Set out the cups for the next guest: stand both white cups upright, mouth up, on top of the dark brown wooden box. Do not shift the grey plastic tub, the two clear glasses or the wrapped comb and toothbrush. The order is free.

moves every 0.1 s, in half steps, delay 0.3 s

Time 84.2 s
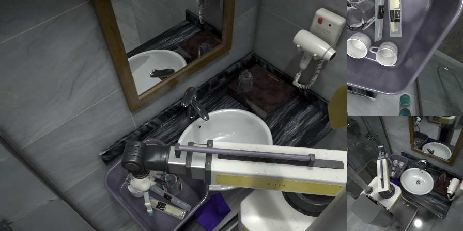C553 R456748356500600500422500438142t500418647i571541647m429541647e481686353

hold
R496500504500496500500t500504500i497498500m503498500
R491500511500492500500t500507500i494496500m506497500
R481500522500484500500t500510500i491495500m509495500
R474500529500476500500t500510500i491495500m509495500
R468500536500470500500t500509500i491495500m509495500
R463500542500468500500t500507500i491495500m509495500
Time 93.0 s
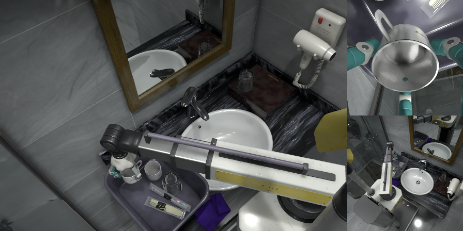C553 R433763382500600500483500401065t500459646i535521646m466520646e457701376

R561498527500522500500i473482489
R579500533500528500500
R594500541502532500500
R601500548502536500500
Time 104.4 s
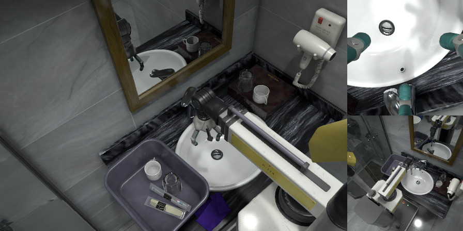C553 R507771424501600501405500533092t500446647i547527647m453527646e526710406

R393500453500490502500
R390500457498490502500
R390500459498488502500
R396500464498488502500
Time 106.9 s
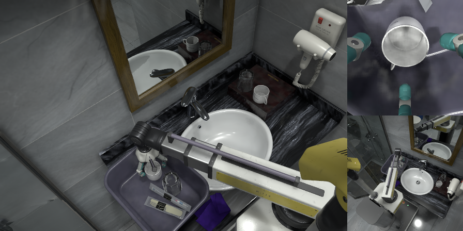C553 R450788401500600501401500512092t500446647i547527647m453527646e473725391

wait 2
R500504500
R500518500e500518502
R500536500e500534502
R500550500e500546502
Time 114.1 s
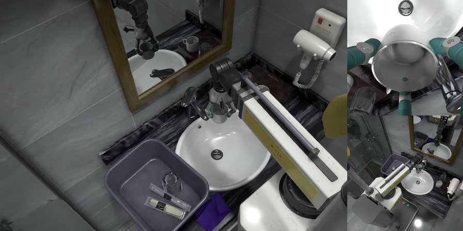C553 R529753446500600500415500552065t500459646i536520646m465520646e540692423

R574500587500516498500
R572500589500516498500
R568500592500516500500
R566498594502516500500
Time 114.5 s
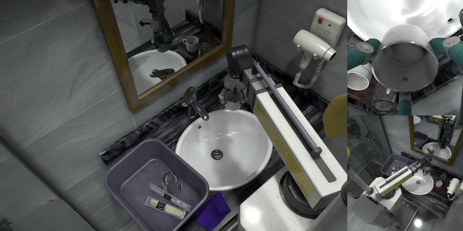C553 R545753463500600500421500561065t500459646i536520646m465520646e552692439

R564498594502516498500
R561500596500516498500m525485490
R559500598500516498500
R557500599500516500500
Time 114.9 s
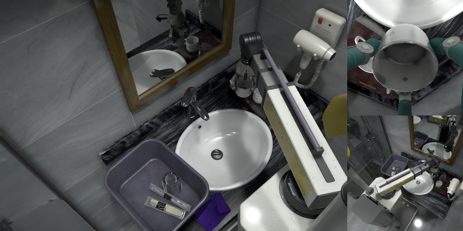C553 R559753481500600500428500570065t500459646i536520646m465520646e563692456

R555500599502516500500
R553500601500514500500
R549500598500514498500
R543500594500514498500
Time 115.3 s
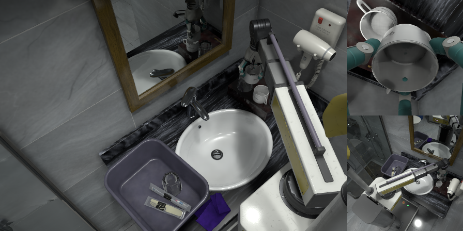C553 R571753500500600500437500577065t500459646i536520646m465520646e573692475

R535500581502512500500
R527500566502510500500
R519498546500508500500
R512498532
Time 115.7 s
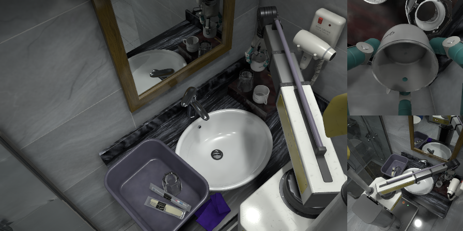C553 R581753520501600500445501583065t500459646i536520646m465520646e581692495

R506500515
R502500504
hold
hold
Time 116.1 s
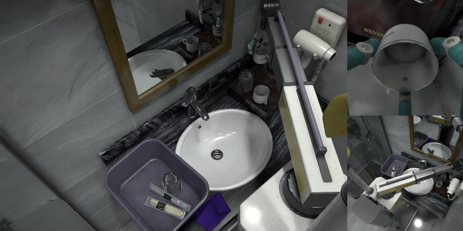C553 R585753531500600500449501586065t500459646i536520646m465520646e585692506

R500500500
R500504500
R500514500e500516498
R500528500e500530498
R500544500e500540498
R500556500e500546498
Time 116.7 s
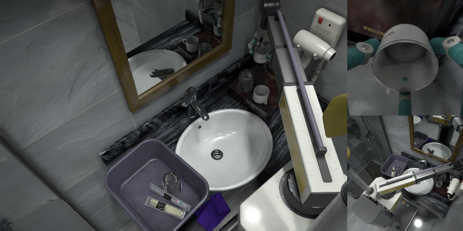C553 R585754531500600500449500586065t500459646i536520646m465520646e585692506

R500562500e500550498
R500560500m524484491e500548498
R500560500e500548498
R500560500e500548498
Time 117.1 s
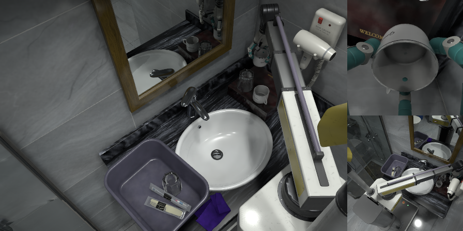C553 R585761531500600500449500586065t500459646i536520646m465520646e585699506

R500558500e500548498
R500560500e500548498
R500560500e500548498
R500554500e500548498
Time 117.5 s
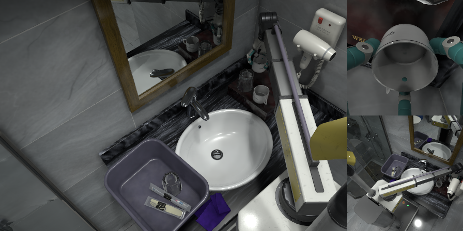C553 R585771531500600500449500586065t500459646i536520646m465519646e585709506

R500542498e500544498
Re500524498
R500506500
hold
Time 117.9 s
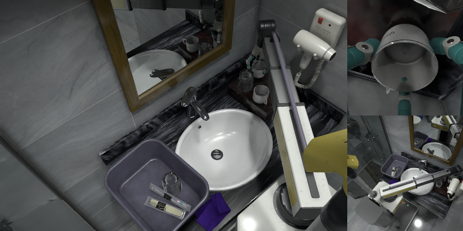C553 R585781531500600500449500586065t500459646i536520646m465519646e585719506

hold
hold
Rt500515497i480489494m520488494
Rt500506499i492496498m508495498
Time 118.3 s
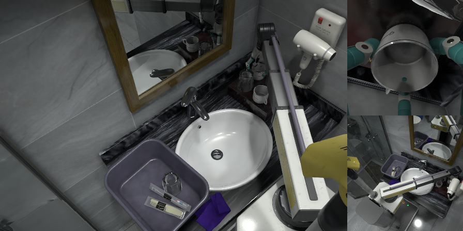C553 R585784531501600500449500586065t500459646i535519646m465519646e585722506

Rt500499500i500500501m500500501
Ri501500500m499500500
Rm499500500
Rt500499500i500500499
Rt500498500i502501500m498501500
Rt500494500i506504500m494504500
Rt500490500i509506500m491506500
Ri508506500m491506500
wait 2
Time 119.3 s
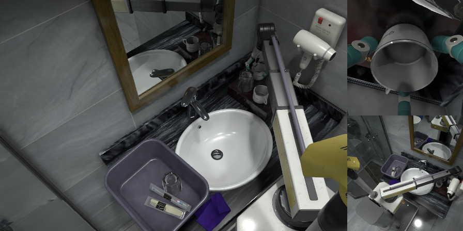C553 R585784531500600500449500586076t500453646i540522646m460521646e585722506

Rm499501500
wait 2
R500496500
R500486500e500486498
R500470500e500470498
R500454500e500458498
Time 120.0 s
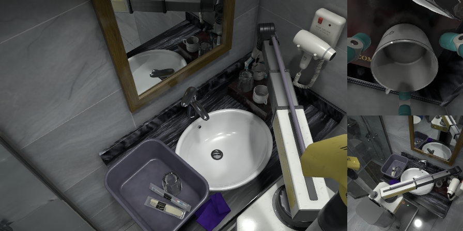C553 R585784531500600500449500586092t500446646i547527646m453526646e585722506

R500440500e500452498
R500438500e500450498
R500438500e498452498
R500440498e498452498
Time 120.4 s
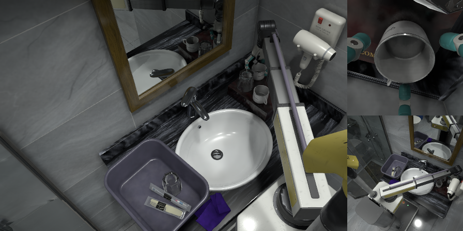C553 R585779531500600500449500586092t500446646i547527646m453526646e585717506

R500440498e500452498
R500444500e500452498
R500458500e500458500
hold
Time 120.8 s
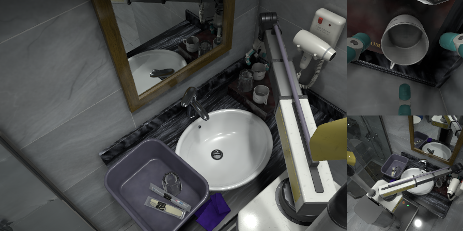C553 R585769531501600500449500586092t500446646i547527646m453526646e585707506

R500494500
hold
hold
hold
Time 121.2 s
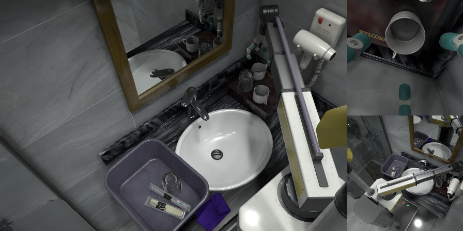C553 R585761531500600500449500586092t500446646i547527646m453526646e585699506

hold
hold
hold
hold
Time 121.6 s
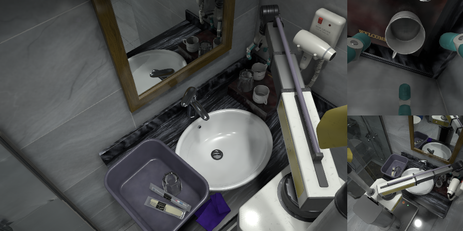C553 R585761531500600500449500586092t500446646i547527646m453526646e585699506

hold
hold
hold
hold
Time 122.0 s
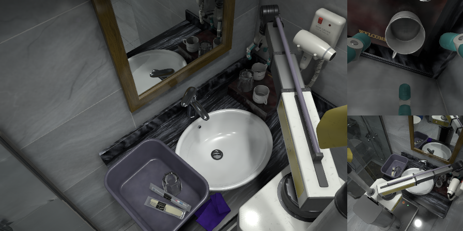C553 R585761531500600500449500586092t500446646i547527646m453526646e585699506

done
